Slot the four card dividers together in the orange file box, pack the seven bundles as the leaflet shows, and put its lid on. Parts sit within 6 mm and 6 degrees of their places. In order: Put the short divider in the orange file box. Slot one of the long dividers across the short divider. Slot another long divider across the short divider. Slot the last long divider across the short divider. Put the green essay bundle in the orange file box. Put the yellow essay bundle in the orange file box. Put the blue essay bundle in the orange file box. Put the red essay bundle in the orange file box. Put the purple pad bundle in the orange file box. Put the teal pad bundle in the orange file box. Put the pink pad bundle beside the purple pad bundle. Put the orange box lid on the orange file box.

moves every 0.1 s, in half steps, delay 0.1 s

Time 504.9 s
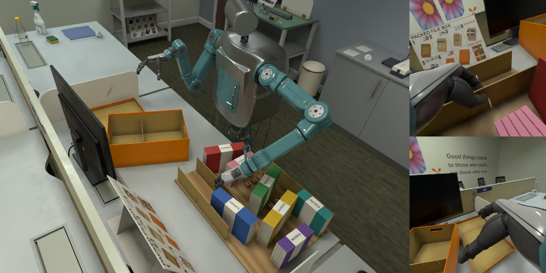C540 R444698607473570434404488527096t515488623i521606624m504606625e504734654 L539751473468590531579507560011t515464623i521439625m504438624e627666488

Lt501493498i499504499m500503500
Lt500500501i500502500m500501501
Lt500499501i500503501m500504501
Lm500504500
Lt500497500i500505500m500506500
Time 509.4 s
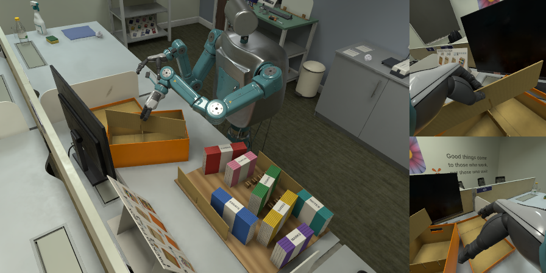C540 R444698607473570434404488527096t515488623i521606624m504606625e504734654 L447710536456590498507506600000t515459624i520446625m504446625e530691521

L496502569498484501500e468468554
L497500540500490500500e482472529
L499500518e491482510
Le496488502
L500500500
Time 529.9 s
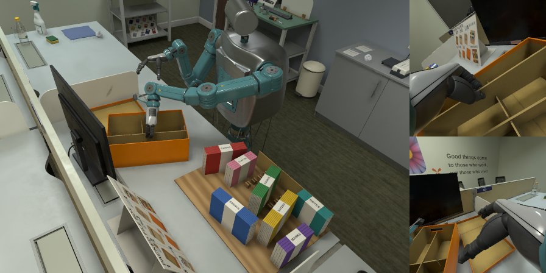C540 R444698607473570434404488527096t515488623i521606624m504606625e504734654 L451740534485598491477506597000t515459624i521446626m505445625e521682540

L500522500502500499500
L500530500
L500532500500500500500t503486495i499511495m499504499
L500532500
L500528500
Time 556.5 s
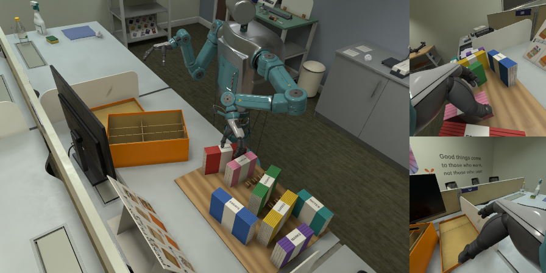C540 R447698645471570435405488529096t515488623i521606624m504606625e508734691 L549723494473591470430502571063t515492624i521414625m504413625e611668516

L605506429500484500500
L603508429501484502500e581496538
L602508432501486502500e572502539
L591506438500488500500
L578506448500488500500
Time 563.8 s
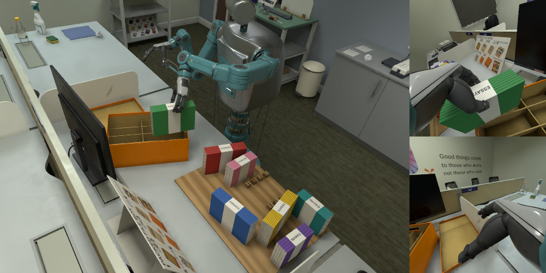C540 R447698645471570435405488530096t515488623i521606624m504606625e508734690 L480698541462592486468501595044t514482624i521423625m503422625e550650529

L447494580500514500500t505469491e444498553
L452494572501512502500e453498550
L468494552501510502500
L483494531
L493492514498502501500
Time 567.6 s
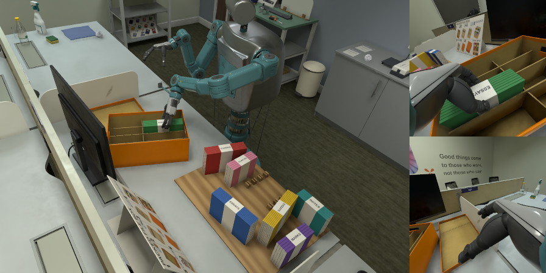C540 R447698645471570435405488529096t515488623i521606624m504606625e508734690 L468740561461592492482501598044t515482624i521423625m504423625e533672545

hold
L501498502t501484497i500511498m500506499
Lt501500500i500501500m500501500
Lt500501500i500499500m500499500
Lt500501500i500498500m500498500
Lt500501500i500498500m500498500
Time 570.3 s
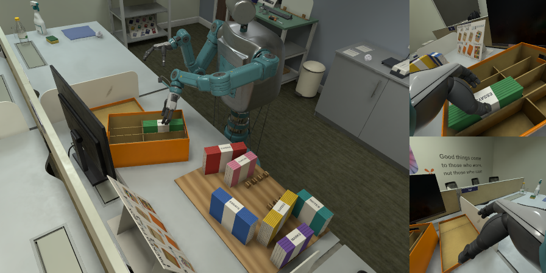C540 R447698645471570435405488529096t515488623i521606624m504606625e508734690 L468730560461592492482501598056t515488625i521417625m504418626e534667543

L573482426500488500500
L583488418500488500500e574486433
L586492415500486500500e582484436
L586494415500486500500e587490443
L588494414500486500500e593494448
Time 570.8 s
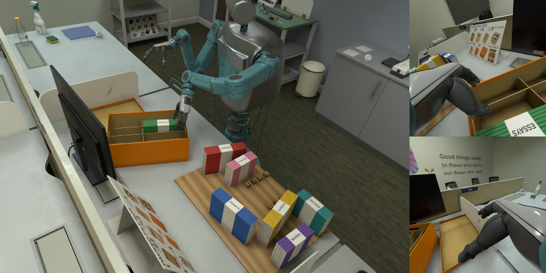C540 R447698645471570435405488529096t515488623i521606624m504606625e508734690 L487724541461591488472501596063t515492625i521414625m504414626e551662527

L588494414499486498500e598496455
L586496415499486498500e601498462
L587498417500486500500e606500469
L587498417500486500500e607504477
Re501498502 L586498415500486500500e609508487
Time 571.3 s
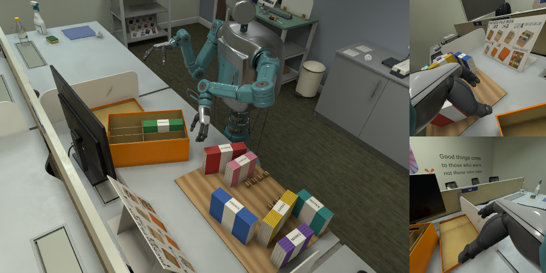C540 R447698645471570435405488529096t515488623i521606624m504606625e508734690 L511723518463591483460501592063t515492625i521414625m504414626e579661516

L586498415498486501500e609512496
L589498416498486501500e606510504
L589500416499486498500
L586500415499486498500
L586502415498486501500
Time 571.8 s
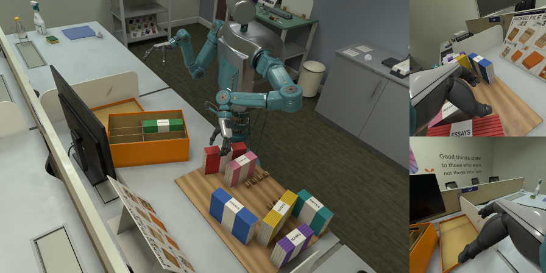C540 R447698645471570435405488529096t515488623i521606624m504606625e508734691 L534722495465591479449501586063t515492625i521414625m504414626e608664515

L587502417498486501500
L587502417500486500500
L586504415500486500500
L586504415498486501500
L589504416498486501500e538512523
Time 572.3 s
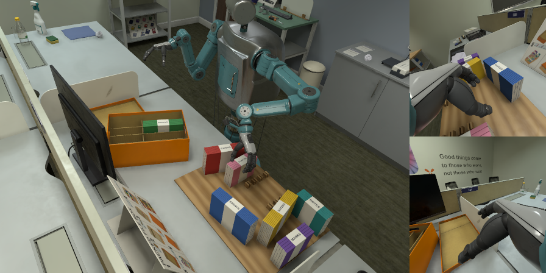C540 R447698645471570435405488529096t515488623i521606624m504606625e508734690 L557723472468591474438500579063t515492625i521414625m504414626e627668522

L589504416498486501500e529514518
L587506417498486501500
L584508415497486499500
L583508418499488498500
L573506426500488500500
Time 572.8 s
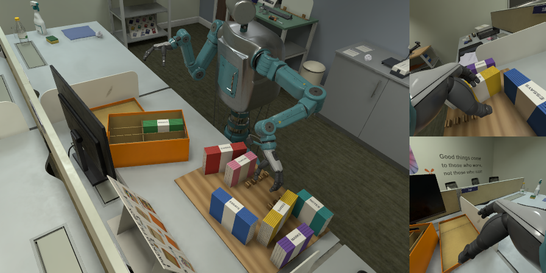C540 R447698645471570435405488529096t515488623i521606624m504606625e508734690 L584725446472591469428501569063t515492625i521414625m504414626e634670526

L563504437498490501500
L543502456498492501500
L524502475
L510500487
hold
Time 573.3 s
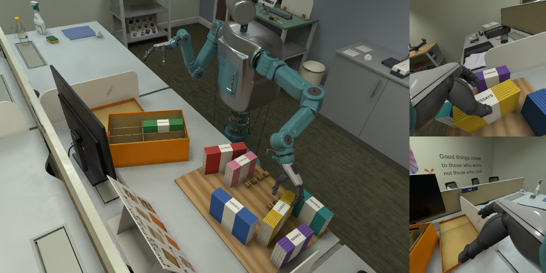C540 R447698645471570435405488529096t515488623i521606624m504606625e508734690 L596726434473591468424500564063t515492625i521414625m504414626e632669524

hold
hold
hold
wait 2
L500516500
L499530498
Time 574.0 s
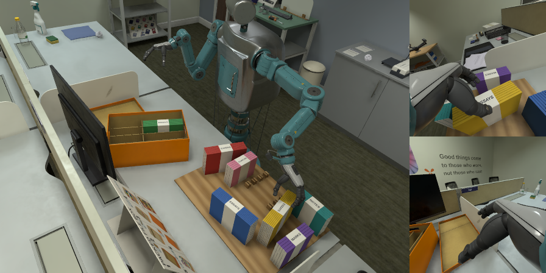C540 R447698645471570435405488529096t515488623i521606624m504606625e508734690 L596726434473591467424501564063t515492625i521414625m504414626e632669524

L499538498497498499500
L499538498
L500536500
L500530500t500497500i500503500m500503500
L502524499i500502500m500501500
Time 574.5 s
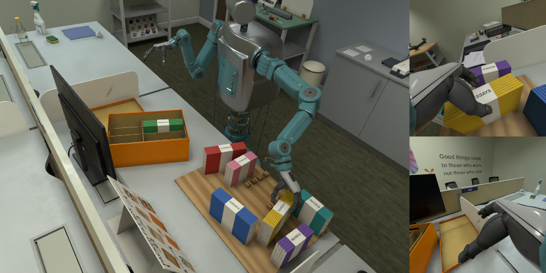C540 R447698645471570435405488529096t515488623i521606624m504606625e508734690 L596736433474590466423502564063t515492625i521414625m504414626e629669523

L500520500t501487499i500508500m500505499
L500512500t500497500i500503500m500503500
Lt500490499i500507499m500505499
Lt499504500i500499500m500501500
Lt499499500i500502500m500502500
Lt500502500i501500500m500505500
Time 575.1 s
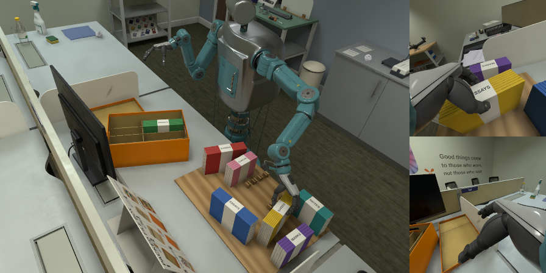C540 R447698645471570435405488529096t515488623i521606624m504606625e508734690 L596739433474590466423502564049t515485624i521421625m504421625e627669522

hold
Lm499500500
Lt501488499i500507500m500503500
Lt501476495i499515498m500507498
Lt502468492i499520496m500511497
hold
Lt503469492i499521495m500512497
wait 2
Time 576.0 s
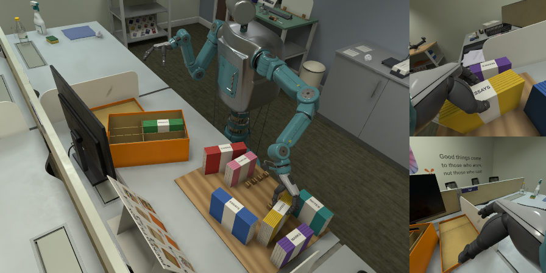C540 R447698645471570435405488529096t515488623i521606624m504606625e508734690 L596739433474590466423502564044t515482624i521423625m504423625e627669522

L500492500
L501480502
L500450500500500500500
L498418501e524506516
L497396503
L499396503
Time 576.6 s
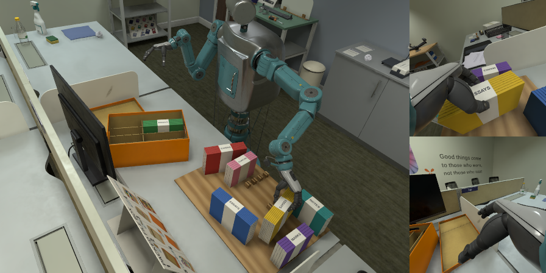C540 R447698645471570435405488529096t515488623i521606624m504606625e508734690 L596728433474591467423502564044t514482624i520423625m503423625e632670524

L501400502
L499404503
L497406503
L493410505
L478428520500504500500
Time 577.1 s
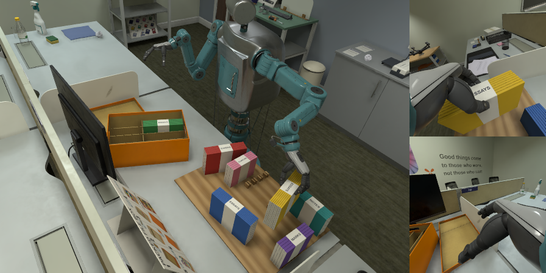C540 R447698645471570435405488529096t515488623i521606624m504606625e508734690 L597706433474591467423502564044t514482624i520423625m503423625e633669525

L459450536500508500500
L440474555500510500500
L428488567500510500500
L421496571500512500500e498504501
L419496572500512500500e492502497
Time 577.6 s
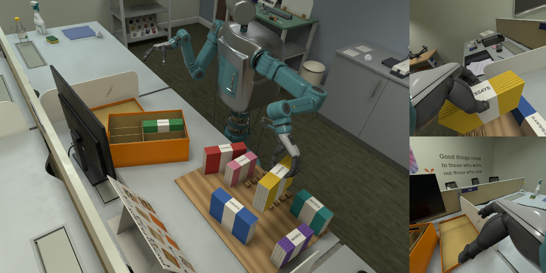C540 R447698645471570435405488530096t515488623i521606624m504606625e508734690 L582696446472591468428502570044t514482624i520423625m503423625e633668525

L419496572501512502500e487498495
L420494574501514502500e479494491
L422496573500514500500
L421496571500512500500
L421496571502512499500
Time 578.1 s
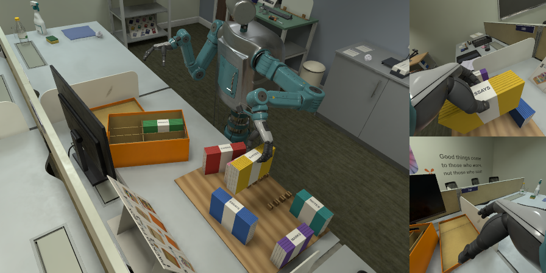C540 R447698645471570435405488530096t515488623i521606624m504606625e508734690 L563696463468590471436502577044t514482624i520423625m503423625e629667523

L421494571503512501500
L422494573501512502500
L422494573500514500500
L421496571500514500500
L421496571500512500500
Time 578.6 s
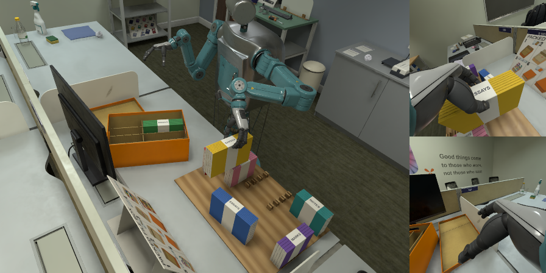C540 R447698645471570435405488530096t515488623i521606624m504606625e508734690 L539697484465591476447502585044t514482624i520423625m503423625e613662516

L422496573500512500500e425476486
L421494571500512500500e421472492
L423492571500512500500e420476496
L423494571500512500500e416478500
L421496571501514502500e414484507
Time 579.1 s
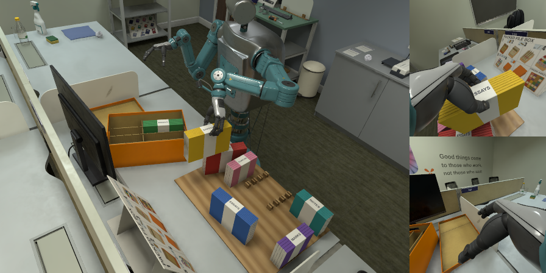C540 R447698645471570435405488530096t515488623i521606624m504606625e508734691 L520697501463591479455502589044t514482624i520423625m503423625e596657514

L421494571501514502500t505468491e415482514
L424494573500512500500e411482520
L424494573500512500500e414490523
L424498573500512500500e415492529
L421496571501512502500e421490533
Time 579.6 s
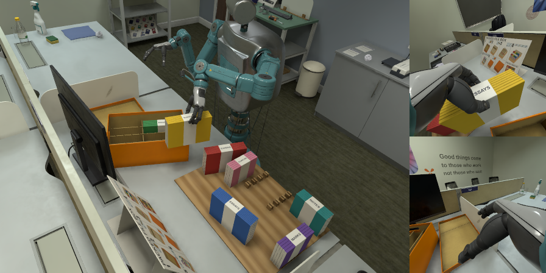C540 R447698645471570435405488530096t515488623i521606624m504606625e509734691 L498698521461591484466502594044t514482624i520423625m503423625e572654518

L423494571501514502500e421494539
L425492570500514500500e423494545
L430494566500512500500e430494546
L438494560501510502500e440496544
L456494544501508502500e461498531
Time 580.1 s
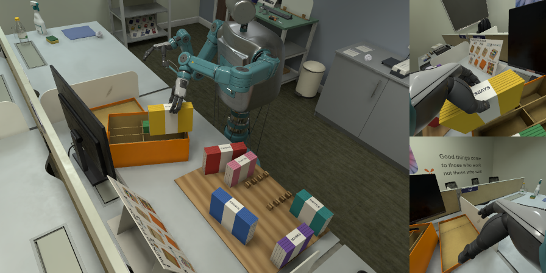C540 R447698645471570435405488530096t515488623i521606624m504606625e508734691 L477698539460591489477501597044t515482624i520423625m503423625e550652529

L474492526e476498521
L489494511e492498508
L498494505500502500500e495500504
Le502496499
hold
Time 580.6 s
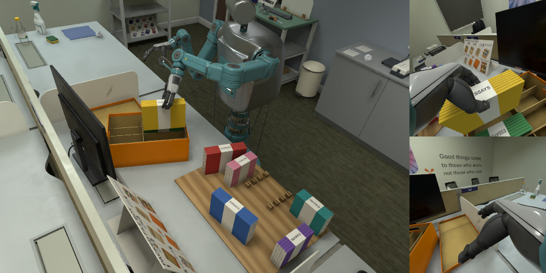C540 R447698645471570435405488529096t515488623i521606624m504606625e508734690 L470699546459591491481501598044t515482624i520423625m503423625e544653534

hold
hold
hold
hold
hold
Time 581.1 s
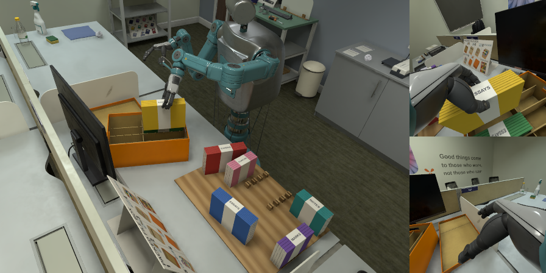C540 R447698645471570435405488529096t515488623i521606624m504606625e508734690 L470698546459591491481501598044t515482624i520423625m503423625e544652534

L503492501
hold
hold
hold
L505502502499500503500
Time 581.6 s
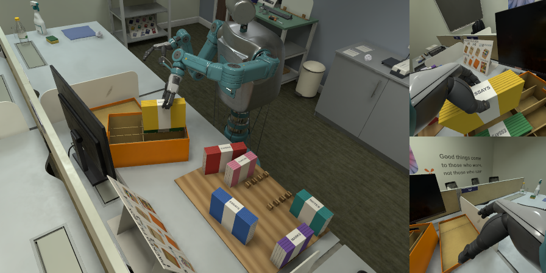C540 R447698645471570435405488529096t515488623i521606624m504606625e508734690 L470698546459591491481501598044t515482624i520423625m503423625e544652534

L509514501500500504500
L507526501
L504534500500500500500
L501544502500500496500
L498548501501500491500e490520506
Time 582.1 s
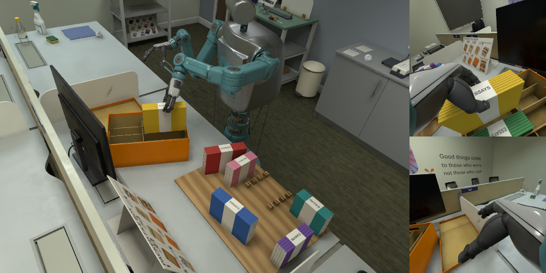C540 R447698645471570435405488529096t515488623i521606624m504606625e508734690 L471705546458590491481501598044t515482624i520423625m503423625e545656533

L498546501e487518510
L503540501e492518506
L504542500e496522502
L503548501499500503500e498526501
L503556501500500504500e498532501
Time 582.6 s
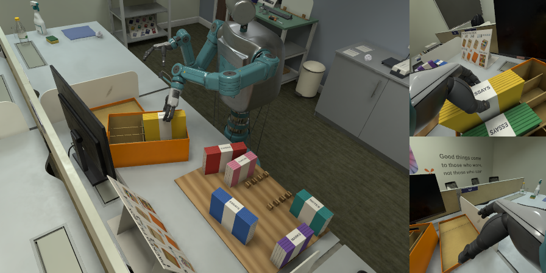C540 R447698645471570435405488529096t515488623i521606624m504606625e508734690 L471718546461592492481501598044t515482624i520423625m503423625e542662534

L505560502499500507500e498534501
L505560502e499534503
L503552501500500504500e498530505
L503534501500500504500e499520503
L504516500e500510500
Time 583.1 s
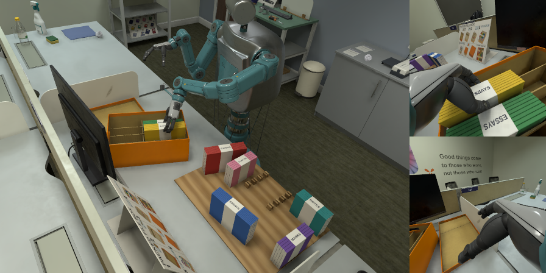C540 R447698645471570435405488529096t515488623i521606624m504606625e508734690 L471737546458590491480501598044t515482624i520423625m503423625e542672535

L503506503e498504501
Le500500500
hold
hold
L501498502t502476494i500516497m500508498
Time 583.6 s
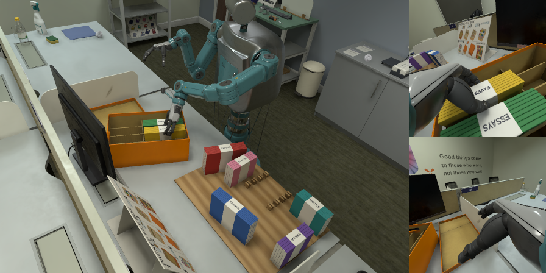C540 R447698645471570435405488529096t515488623i521606624m504606625e508734690 L471738546457590491480501598044t515482624i520423625m503423625e542673535

Lt501492499i500505500m500503500
Lt500501500i500499500m500499500
L501494502i500499500m500499500
Lt501502500i500499500m500498500
Lt501502500i500498500m500498500
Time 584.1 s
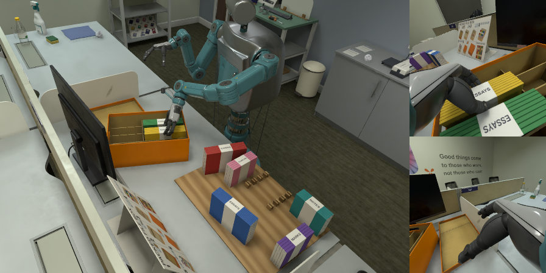C540 R447698645471570435405488529096t515488623i521606624m504606625e508734690 L471738546456590491481501598047t514484625i520421625m503421626e542673535

Lt501507500i500495500m500495500
Lt501507500m501496500
Lt500507500i500498500m501499500
Li501501500
Lt500506500
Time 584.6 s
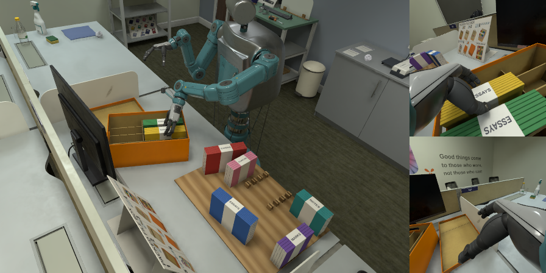C540 R447698645471570435405488529096t515488623i521606624m504606625e508734690 L471738546457590490480501598054t515487625i521417625m504417626e542673535

hold
Lt500506499
hold
Lt500506499
L499500503
L499488503t500506500
L501470502
L505448496501502497500
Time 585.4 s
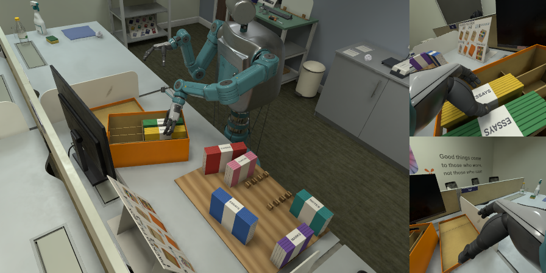C540 R447698645471570435405488529096t515488623i521606624m504606625e508734690 L471736546457590491481501598057t515490624i521418625m504418626e542673535

L511436485500504496500t500505501i500497500m500497500e518458482
L531450450499512487500t500502501i500496500m500496500e545456462
L553470420501520480500t500500501e576464443
L565484402503524477500t500498500e592472440
L568488396503526475500e601480445
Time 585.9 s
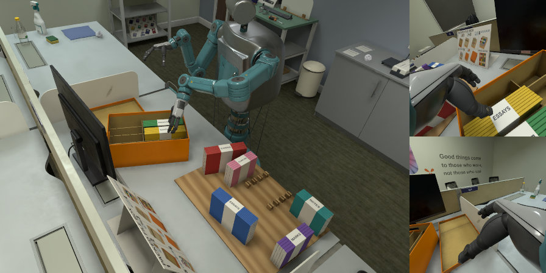C540 R447698645471570435405488529096t515488623i521606624m504606625e508734690 L482724531467594496494502600065t515494625i521414625m504414626e557662523

L569490396500526474500e599484457
L569494396498526475500e597486467
L569494396496528476500
L569496396496528474500
L568496396496526474500
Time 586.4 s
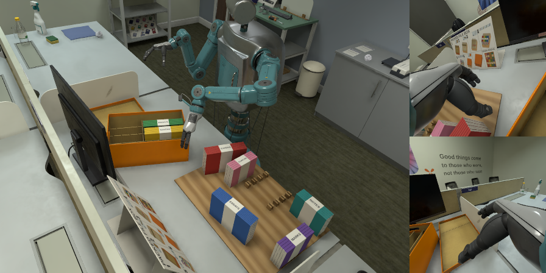C540 R447698645471570435405488529096t515488623i521606624m504606625e509734691 L499723506487599500517502598064t515493624i521414625m504414626e578659516

L568500398495526476500
L570500397493526477500e559502495
L570500397490526476500e549498499
L569502400488528477500
L569504400488528477500
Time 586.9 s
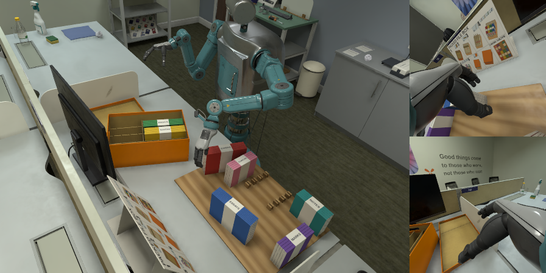C540 R447698645471570435405488529096t515488623i521606624m504606625e508734690 L518722478509599494541502591064t515493624i521414625m504414626e595660514

L571508399488526477500
L569508400487526479500
L571510399485528480500
L570510402483528481500
L564512413484524483500
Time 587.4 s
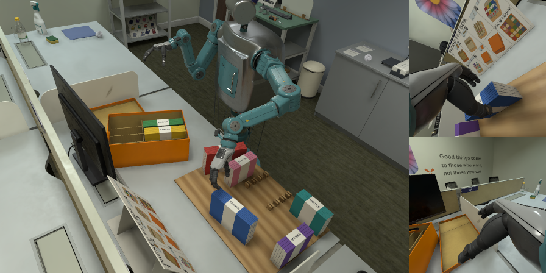C540 R447698645471570435405488529096t515488623i521606624m504606625e508734691 L540725448526594476565501576064t515493624i521414625m504414626e604663515

L552510427488520486500e500498500
L537506448491514489500e496500500
L521500467493508494500e495502498
L511502485497504497500
hold
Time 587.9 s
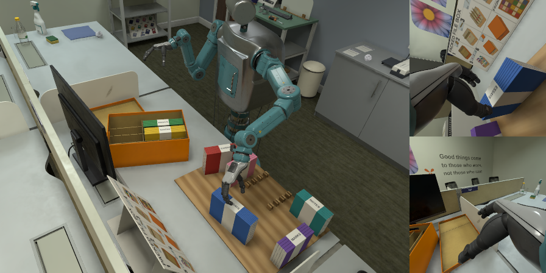C540 R447698645471570435405488529096t515488623i521606624m504606625e508734690 L549726435530589467573501568064t515493624i521414625m504414626e604664515

hold
hold
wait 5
L500502500
hold
hold
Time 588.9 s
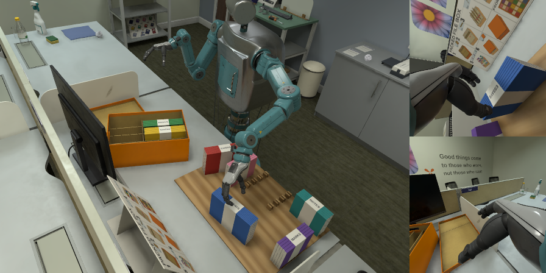C540 R447698645471570435405488529096t515488623i521606624m504606625e508734690 L549726435530589466573501568064t515493624i521414625m504414626e603664515

hold
L499514498
L500530496
L500538496499500503500
L500540496
L501536497
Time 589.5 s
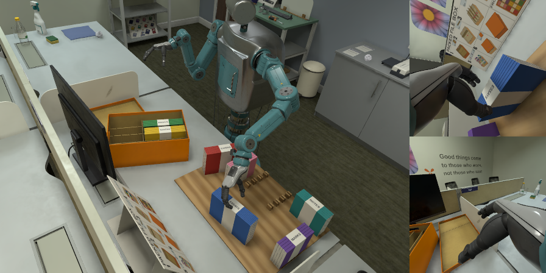C540 R447698645471570435405488529096t515488623i521606624m504606625e508734690 L549733434529589466573502568064t515493624i521414625m504414626e601666514

L500530500t500497500i500503500m500503500
L500524500t500495500i500504500m500505500
L500520500
L500512500t500492500i500505500m500503499
Lt500499500i500501500m500501500
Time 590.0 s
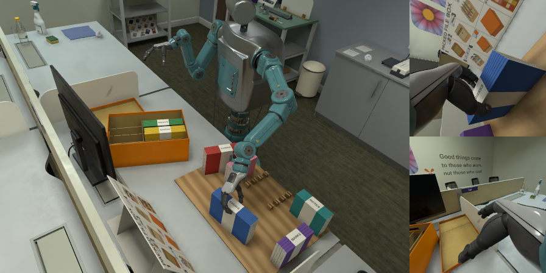C540 R447698645471570435405488529096t515488623i521606624m504606625e508734690 L549740434529589466573502568055t515489624i521418625m504418626e599668514

hold
Lt500499500i500503500m500503500
Lt500496500i500505500m500505500
Lm500505500
Lt500496500i500499500m500500499
Lt500495499i500504499m500502499
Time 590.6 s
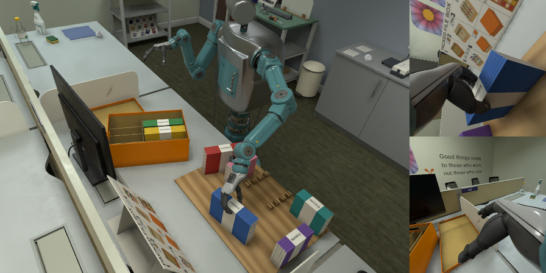C540 R447698645471570435405488529096t515488623i521606624m504606625e508734690 L549740434529589466573502568048t515484624i521421625m504421625e599668514

Lt501484497i499512498m500506498
Lt502473494i499520496m500511498
Lt502470492i499522495m500512497
Lt502470492i499522495m500513497
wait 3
L500492500
L500478500
L500448500
L496414502
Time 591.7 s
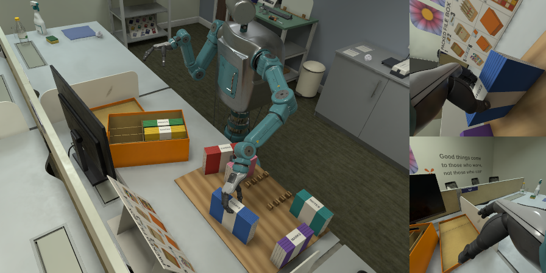C540 R447698645471570435405488529096t515488623i521606624m504606625e508734690 L549736433530589466573502568044t517483625i521424625m504424625e601667514

L495394504
L495394504
L496400502t500468491m501510497e512472502
L499404503
L498404505
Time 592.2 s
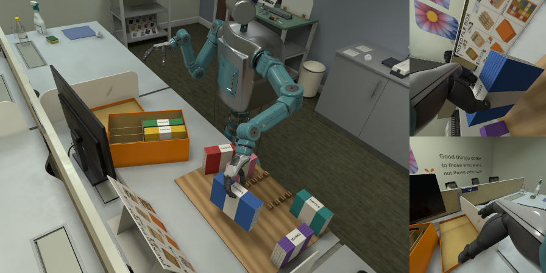C540 R447698645471570435405488529096t515488623i521606624m504606625e509734691 L549713433529589466573502568044t517483625i521424625m504424625e605662515

L496412510500502500500
L482430529500512500500
L469452552500522500500
L459474573500530500500
L453490586500534500500t499469491
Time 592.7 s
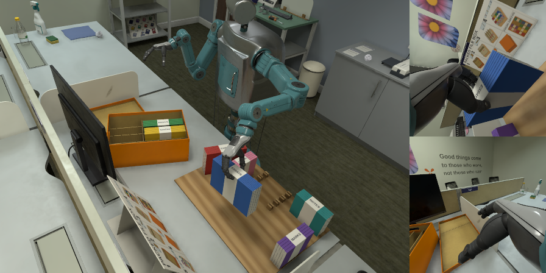C540 R447698645471570435405488529096t515488623i521606624m504606625e509734691 L544696441525589463580502559044t516483625i521424625m504424625e609659516

L449496592500538500500
L448496593500540500500
L448496593500538500500
L449496592503538501500
L449496592503540501500
